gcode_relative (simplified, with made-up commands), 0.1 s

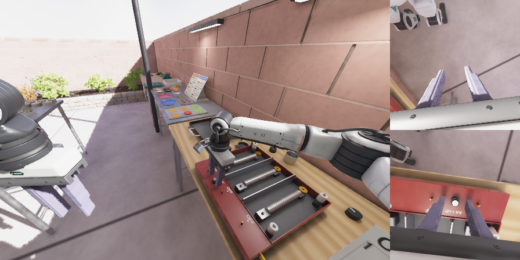R 513 -97 928, 0 0 -100, 94 35 0, 48. L 330 270 1065, 0 0 -100, 0 100 0, 47. Base. Camera 160 -3 1380, 85 -3 -52, -3 -100 0

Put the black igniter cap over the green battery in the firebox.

T1 G91 G1 X0.0 Y0.0 Z6.4
